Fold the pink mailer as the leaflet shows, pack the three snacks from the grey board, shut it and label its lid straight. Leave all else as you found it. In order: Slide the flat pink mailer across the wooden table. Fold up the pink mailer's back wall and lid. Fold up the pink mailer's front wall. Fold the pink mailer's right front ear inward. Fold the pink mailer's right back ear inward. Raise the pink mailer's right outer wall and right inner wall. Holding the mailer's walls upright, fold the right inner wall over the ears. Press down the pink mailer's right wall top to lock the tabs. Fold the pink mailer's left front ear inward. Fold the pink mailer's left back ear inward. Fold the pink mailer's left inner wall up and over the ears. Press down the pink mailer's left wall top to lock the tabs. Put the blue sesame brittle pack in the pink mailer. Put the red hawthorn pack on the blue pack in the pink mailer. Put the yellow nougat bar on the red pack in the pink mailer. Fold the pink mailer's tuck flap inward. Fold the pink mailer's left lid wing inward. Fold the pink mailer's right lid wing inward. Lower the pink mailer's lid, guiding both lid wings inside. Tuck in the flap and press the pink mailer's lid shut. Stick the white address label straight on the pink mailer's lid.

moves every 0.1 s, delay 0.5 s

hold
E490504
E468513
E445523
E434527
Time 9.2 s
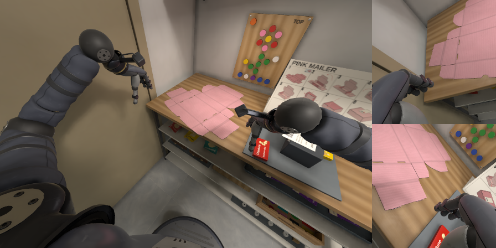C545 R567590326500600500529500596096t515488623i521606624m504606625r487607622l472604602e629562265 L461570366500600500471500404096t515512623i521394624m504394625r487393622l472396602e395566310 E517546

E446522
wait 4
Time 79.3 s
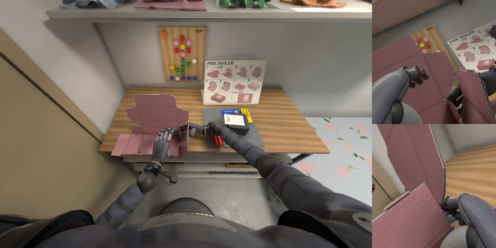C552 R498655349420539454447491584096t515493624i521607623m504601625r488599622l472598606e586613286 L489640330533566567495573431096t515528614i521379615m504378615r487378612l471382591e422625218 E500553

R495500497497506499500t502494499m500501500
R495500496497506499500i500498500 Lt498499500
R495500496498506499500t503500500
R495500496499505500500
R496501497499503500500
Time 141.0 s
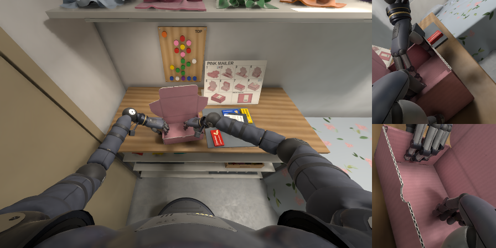C552 R515661359499600502422498563083t515497625i521595626m504595625r488596622l472597606e597597296 L471659356524597501403524497004t515461624i519442625m504443624r488444621l473442609e421615282 E500553

R501501499 L499502499500500500500
R501501499
hold
hold
Rt501499500
R499498503 Lt500485495i499509497m500505498r500503499
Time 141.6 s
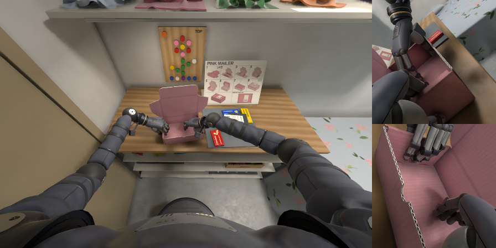C552 R515661359499600502422498563082t515498624i521595626m504595625r488596622l472597606e597597296 L472659356524597501403524497004t516461624i522442625m504443624r488444620l473442609e421615282 E500553

R499494509 Lt500501500i500501500m500501500r500501500
R498482509e500488509 Lt500501500i500498500m500498500r500498500l500498500
R499465503 L499502499t500502500i500497500m500497500r500497500l500497500
R501452497 Lt500503500i500496500m500496500r500496500l500495500
R502449490 Lt500510500i500492500m500492500r500492500l500492500
R502462490 Lt500518499i499484499m500484500r500484501l498484501
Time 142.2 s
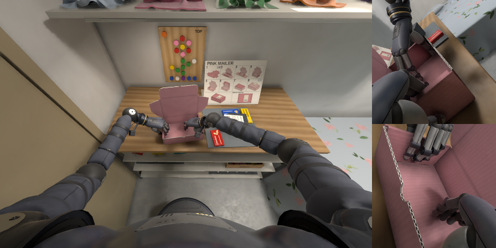C552 R515660360499600502422498563083t515498624i521595626m504595625r488596622l472597606e596596297 L471659356524597501403524497005t516462625i522442625m504443625r488444621l473442609e421615282 E500553

R501482495 Lt499518500i499485500r500487501l499484500
Li499491500m500489501r500489501l500488500
Lt499505500r500494500l501494500
hold
Lm500499500
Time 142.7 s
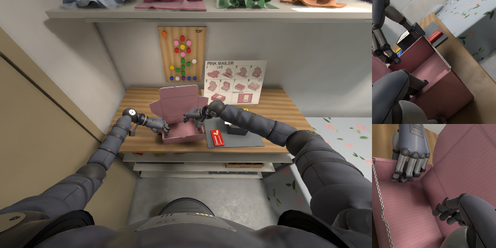C552 R515638358499600502422497563083t515498624i521595626m504595625r488596622l472597606e602588299 L471659356524597501403524497024t516472625i522432625m504433625r488434621l472433609e421615282 E500553

Lr500499500
L501499499
hold
hold
hold
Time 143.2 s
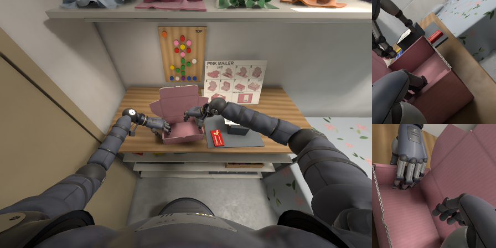C552 R515638358499600502422498563083t515498624i521595626m504595625r488596622l472597606e602587299 L471659355524597501403524497046t515484624i521423625m504423626r488423622l472420610e421615281 E500553

R520494492500504500500 L500494500
R541489483500508500500 L500486500
R552491478501512501500 L500473499
R552496475501516501500 L500463499500500501500
R550499475501517501500 L497465500500498504500
R549500476501517501500 L494473499499497508500
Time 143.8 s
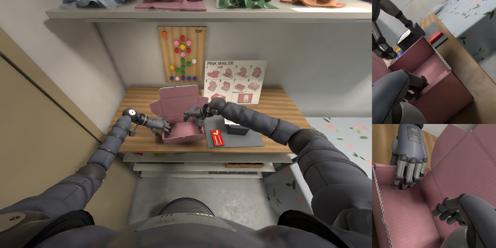C552 R516637358499600502423498563083t515498624i521595626m504595625r488596622l472597606e605587298 L472659355524597501403524497046t515484624i521423625m504422626r487422622l472420610e421615281 E500553

R549500476501517501500e533482458 L492485498498497512500
R546499477501516501500 L491492499498496514500
R529500485500510501500 L491496498499496514500
R510500495 L491497498499496513500
L494499500499498508500
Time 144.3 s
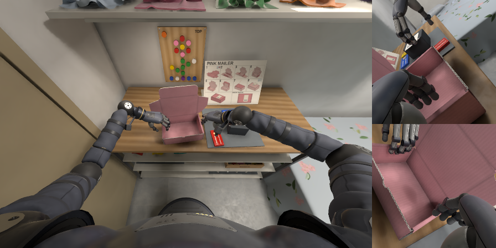C552 R543634346498600504442495581083t515498624i521595626m504595625r488596622l472597606e627583276 L470644355520598501402520495046t515484624i521423625m504422626r487422622l472420610e416612283 E500553

R499500502500500499500
hold
hold
hold
hold
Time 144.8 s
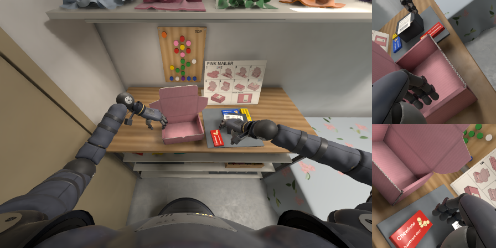C552 R558634338497600506458493591083t515498624i521595626m504595625r488596622l472597606e635577265 L465640354496600500401496488046t515484624i521423625m504422626r487422622l472420610e413608285 E500553

L500505500500498500500
L501510499
L501510498
L501507499501499500500
L500506500
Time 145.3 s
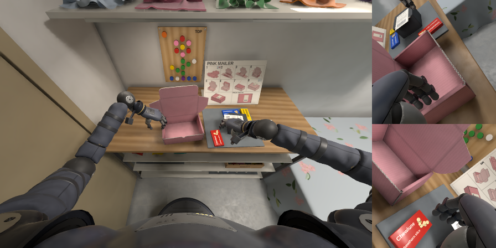C552 R558634338497600506458493591083t515498624i521595626m504595625r488596622l472597606e635577266 L465640354495600499401495488046t515484624i521423625m504422626r487422622l472420610e413608285 E500553

L499508500i500499500
L499511500499500501500
L499513500i499498501
L498515500i499497501
L498517500i499496501
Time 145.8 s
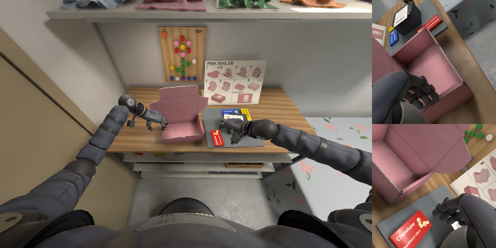C552 R558634338497600506458493591083t515498624i521595626m504595625r488596622l472597606e635577266 L465644354495600500401495486045t515484624i521424625m504423625r487422622l472420610e413610283 E500553

L497517500m499498501
Li499495501m499497501
Li499494502
Li499493502m500496502
hold
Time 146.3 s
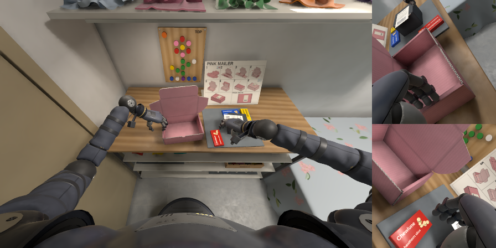C552 R558634338497600506458493591083t515498624i521595626m504595625r488596622l472597606e634577266 L466645355497600500401497486044t515484624i521425625m504424625r487422622l472420610e414610284 E500553

Li499492502m500496502
L497514500t500504500i499488501m500492501r500496500l500496500
L497503500t500508500i499482500m500486501r500492500l501495500
L498490500499498504500i499481500m500485501
L496482497500492502500i500490499m500487500l500496500
